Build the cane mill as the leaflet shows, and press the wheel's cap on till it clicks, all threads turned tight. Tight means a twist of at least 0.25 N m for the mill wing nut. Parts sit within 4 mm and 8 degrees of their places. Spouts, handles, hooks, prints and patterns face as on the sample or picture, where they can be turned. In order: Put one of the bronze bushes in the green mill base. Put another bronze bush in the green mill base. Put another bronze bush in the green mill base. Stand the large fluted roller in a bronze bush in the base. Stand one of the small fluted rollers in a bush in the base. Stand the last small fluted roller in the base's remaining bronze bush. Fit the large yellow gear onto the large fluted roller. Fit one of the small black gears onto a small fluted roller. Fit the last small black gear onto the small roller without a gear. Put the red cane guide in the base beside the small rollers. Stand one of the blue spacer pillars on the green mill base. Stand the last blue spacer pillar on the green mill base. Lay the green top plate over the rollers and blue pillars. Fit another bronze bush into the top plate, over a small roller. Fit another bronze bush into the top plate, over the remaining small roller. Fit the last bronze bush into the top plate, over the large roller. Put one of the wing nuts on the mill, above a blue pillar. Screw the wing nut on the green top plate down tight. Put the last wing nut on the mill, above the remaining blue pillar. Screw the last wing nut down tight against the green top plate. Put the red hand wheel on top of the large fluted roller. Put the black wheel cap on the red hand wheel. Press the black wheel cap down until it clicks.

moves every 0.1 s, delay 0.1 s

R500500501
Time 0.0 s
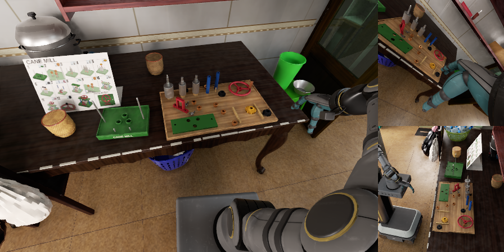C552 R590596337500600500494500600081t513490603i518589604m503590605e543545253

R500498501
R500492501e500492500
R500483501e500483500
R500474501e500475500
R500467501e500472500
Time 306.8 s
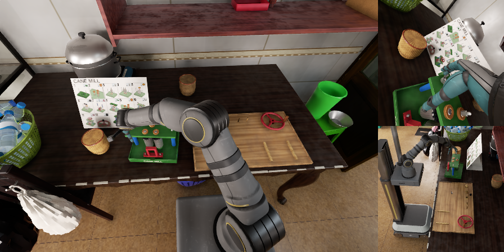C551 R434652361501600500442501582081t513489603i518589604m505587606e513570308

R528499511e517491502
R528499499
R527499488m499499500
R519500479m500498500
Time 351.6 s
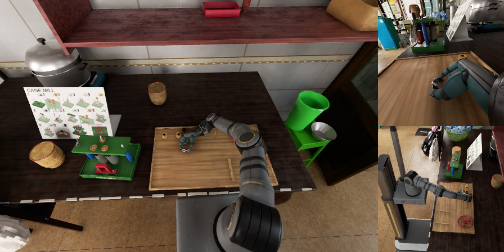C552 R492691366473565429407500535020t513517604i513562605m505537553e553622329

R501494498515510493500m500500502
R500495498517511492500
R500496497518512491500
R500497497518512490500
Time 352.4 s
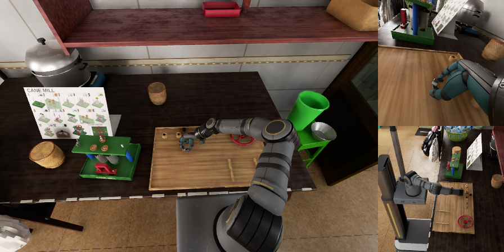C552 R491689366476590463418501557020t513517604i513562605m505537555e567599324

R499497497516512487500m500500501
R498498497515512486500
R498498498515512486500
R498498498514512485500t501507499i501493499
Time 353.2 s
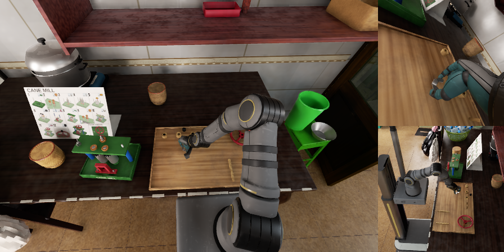C552 R491688365503600502438501579020t513517604i513562605m505537556e533571322

R498500500512513482500t501510498i501491498m500500498
R498500499511513482500t501511498i501489498m500500498
R498500499511513481500t501512498i502488498m500500498
R498501499510512481500i501488498
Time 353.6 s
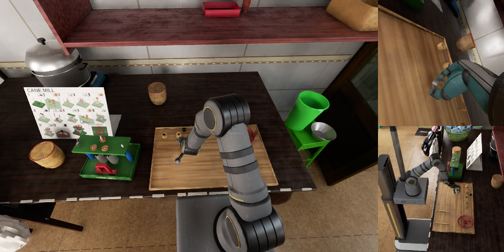C552 R491688365521597512449500586020t513517604i513562605m505537555e517569317

R497502499509512481500
R497503499508512481500
R497503499507512480500
R497503498506512480500
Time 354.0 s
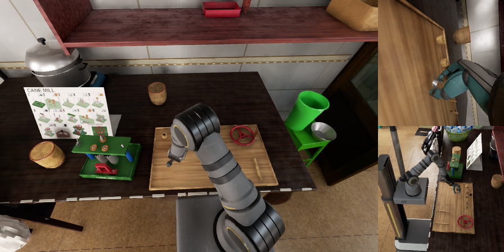C552 R492690363543588518463499593019t513518604i512562605m505537553e500574307

R498503499506512480500t500508499i501492499
R498503499505512481500t500507499i501493499
R499503499504512482500t500505499i501494499m500500501
R499502499503510485500
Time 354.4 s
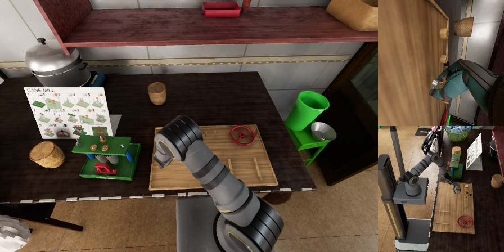C552 R492690363564575516476500597020t513517605i512562606m505537553e492582306

R500501499502507489500m500500502
hold
R501500500
hold
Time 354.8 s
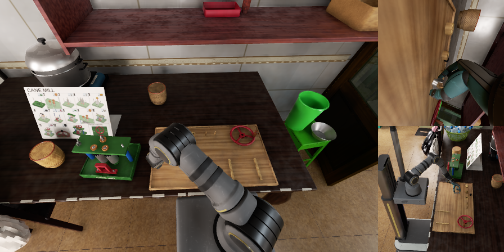C552 R492690362576564511486500599020t513516605i513562605m505537555e489588306

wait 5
R501500501
R501501501
R501503500
R501505500
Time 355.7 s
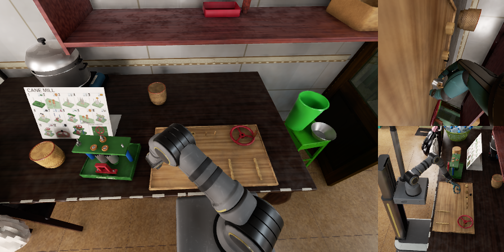C552 R492691362576564511486500599020t513516605i513562605m505537555e489589306

R500506500
R500505500
hold
R501501500
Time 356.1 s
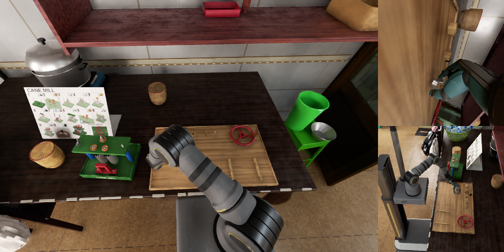C552 R492693362576564511486500599020t513516605i513562605m505537555e488591306

hold
hold
hold
Rt500505499i500496499m500500501
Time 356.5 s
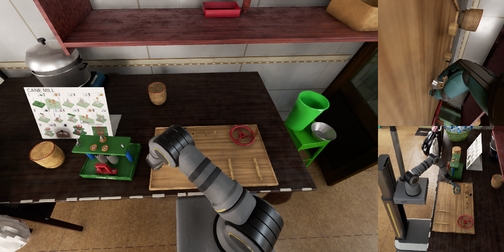C552 R492693362576564511486500599020t513516604i513562605m505537555e488591306

Rt500502500i500499500m500500501
R501498501t500499500i500501500m500500499
Rt500498500i500501500m500500499
R501498500t500498500i500502500
R501498500t500497500i500502500
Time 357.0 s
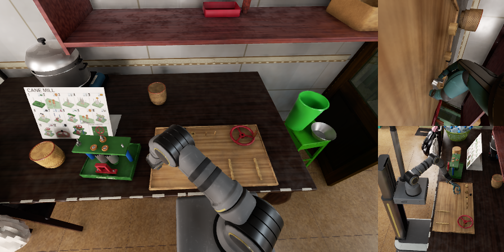C552 R492692362576564511486500599023t513515605i513563605m505537555e488591306

R501496500t500495500i500506500m500500501
R501493500t500494500i500507500m500499504
R501489500i500505500m500500505
R501486500m500500505
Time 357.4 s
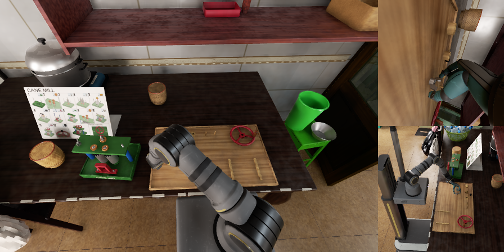C552 R492691362576564511486500599030t513510605i512569606m505537557e489589306

R501486500m500500504
R501488500
hold
hold
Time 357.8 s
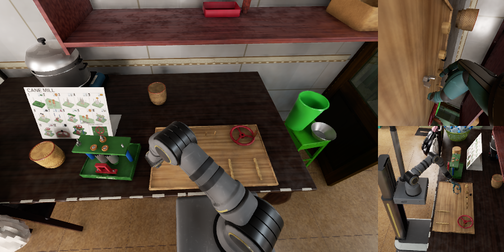C552 R492687362576564511486500599033t513508605i512570605m505537562e489586306

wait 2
Rt500499500i500501500m500500501
Rt500495501i501506501m500501510
Rt500489500i503513500m499511528
Rt500484499i505514499m498537540
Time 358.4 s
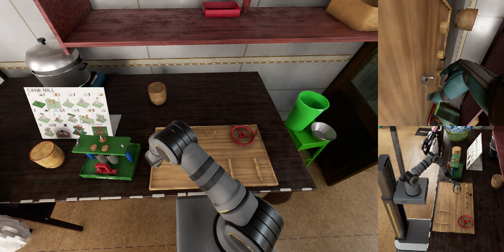C552 R492686362576564511486500599037t513506605i513574606m505536567e490585305

Rt500486498i504513498m499549533
Rm500539516
Ri501504499m500522502
Rm500511500
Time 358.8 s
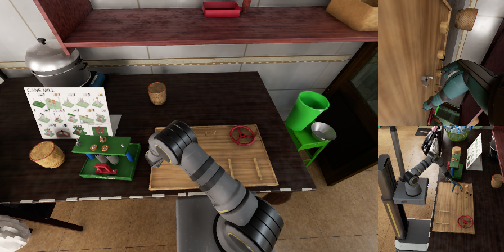C552 R492686362576564511486500599081t513490603i517589604m504583605e490585305

Rt500499500
R501499501500499501500t500509501i500493501m500493500
R501499501499498502500t500515501i500488501m500489500
R502499500499495505500t500515501i500486501m500489500
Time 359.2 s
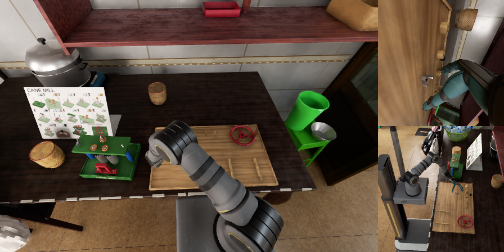C552 R492686362576564512485500599079t513494604i517585605m504585605e490585305

R502498500498491509500t500512500i500488500m500489500
R503498499497487513500t500512500i500488500m500488500e508477493
R503497499496484515500t500514500i500489500m500488500
R504497498495483516500i500488500m500488500
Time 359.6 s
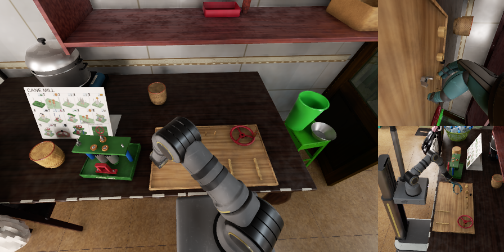C552 R492686362567572518475500597047t513510605i517569605m504570605e492581305

R504497499494483516500t500504500i500495500m500495500
R505498499492483515500t500503500i500495500m500495500
R504498499491483515500m500499500
R505498499491483514500t501512497i500491498m500495498
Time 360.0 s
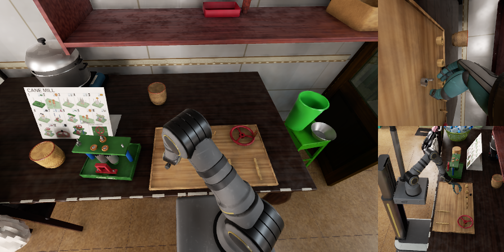C552 R492686362547585524454500589030t513518605i517560606m504562605e499571304

R504498499491483514500t500502500i500499500m500498500
R504498500490482514500
R503498501490481513500
R503498501491480511500
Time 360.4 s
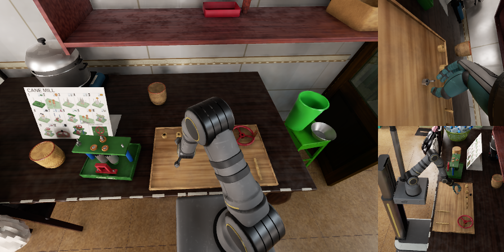C552 R493686362528594522437500578026t513521604i517559605m504560605e513567310

R503498501492479509500
R502498501493478507500t500499500
R502499501493477506500
R502499501493477505500
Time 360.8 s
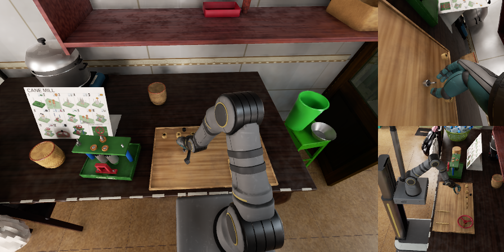C552 R492684364515597519421500561027t513520605i517559605m504560605e525566317

R502499501493476504500
R502499501493476504500
R502498502493477504500
R503497504494477504500
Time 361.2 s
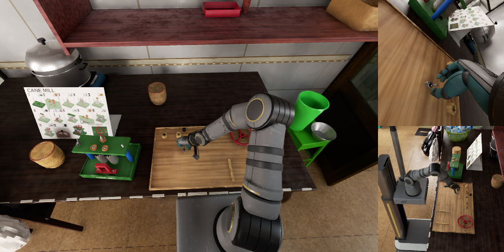C552 R492684364507599513407501538027t513520605i517559605m504560605e546572321

R503496505494478503500e563561498
R503497504493478502500e544556497
R502497503493478502500e523546500
R501498501493480501500
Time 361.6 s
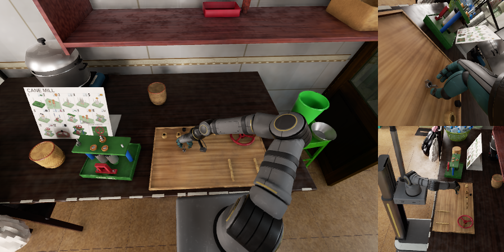C552 R492683365501600506400501510027t513520605i517559605m504560605e570594322

R501499500494484501500
R500499500496489501500
hold
R500500500499498500500
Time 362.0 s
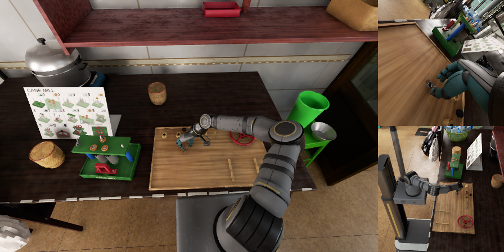C552 R493683365499600501400499495027t513520605i517559605m504560605e571601322

hold
hold
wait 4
R499502499
R497505499
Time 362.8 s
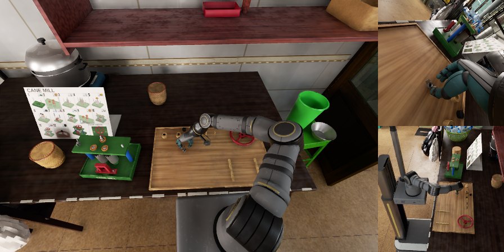C552 R492683365500600500400500495027t513520605i517559605m504560605e570601323

R496510499
R496513499
R498516500
R499516500
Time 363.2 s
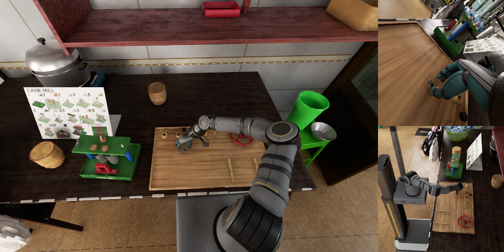C552 R491687364500600500400500495027t513520605i517559605m504560605e569602323

R500515500
R500511500
hold
hold
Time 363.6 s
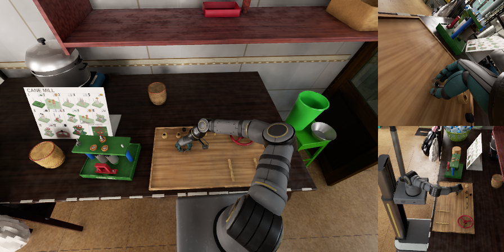C552 R491692364500600500400500494027t513520605i517559605m504560605e568605324

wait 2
Rt500505500i500494500m500495500
hold
Rt500505500i500494500m500494500
Rt500505500i500494500m500494500
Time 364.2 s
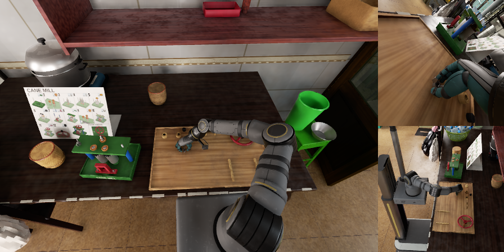C552 R491692364500600500400500495021t513522605i517555606m504556606e568605324

Rt500505500i500494500m500494500
Ri500494500m500494500
Rt500500499i500499500m500494500
Rt501506498i500496498m500498499
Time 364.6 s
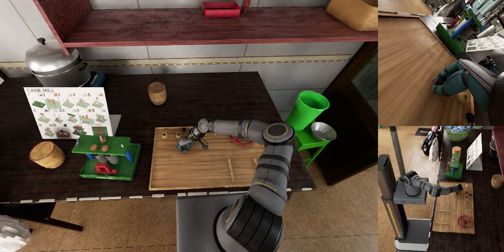C552 R491692364500600500400500495012t513526605i517550606m504550606e568605324

Rt501514495i500492496m500497497
Rt502520493i500488495m500496497
Ri499489496m500495497
hold
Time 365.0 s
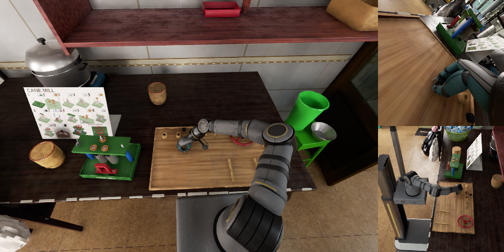C552 R491692364500600500400500495009t513528604i518548605m503550605e568605324

Rm500494497
Ri499489496
Rt502518493i500488495
Rm501494497
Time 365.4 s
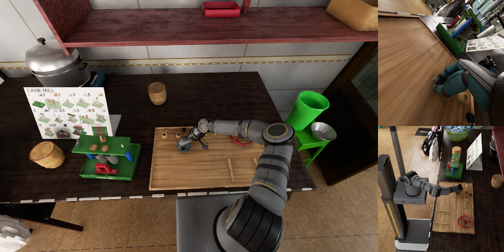C552 R491692364500600500400500495008t513528604i517548605m503550605e568605324

Rt502519493
R500498500i499488495m501493497
R500494500e503499498
R497488499
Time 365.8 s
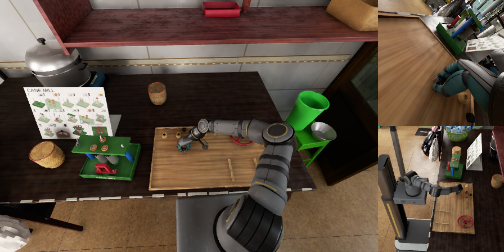C552 R491691364500600500400500495007t513529604i519547605m503550605e568605324

R491481498500501500500
R479475495500503500500
R468470492500505500500
R458467489500506500500m501491496
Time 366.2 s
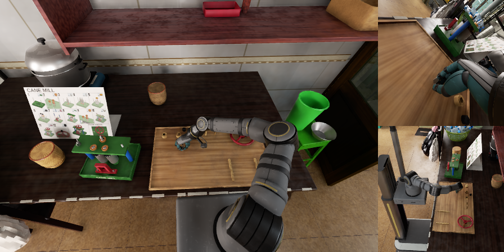C552 R487685363500600500400500497007t513529604i519547605m503551605e566599325

R451465488500507500500
R447464488500508500500
R446464488500508500500
R446464488500508501500
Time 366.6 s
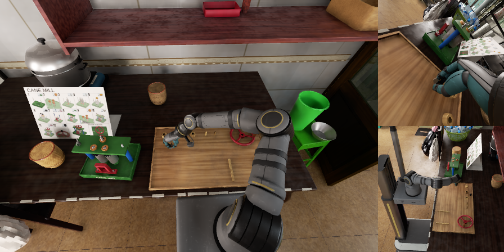C552 R473675360500600500400500503007t513529604i519547605m504551605e558590326

R446464488500508501500
R446465488500508501500
R446465488500509500500
R446465487500509500500e455475489
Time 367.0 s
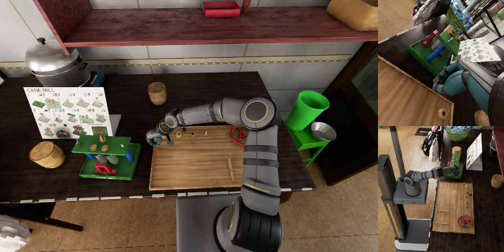C552 R455663356500600500401500513007t513529604i519547605m504551605e543579326

R446466487500509500500
R445467487500509501500
R446470488501509501500
R452477488501508501500
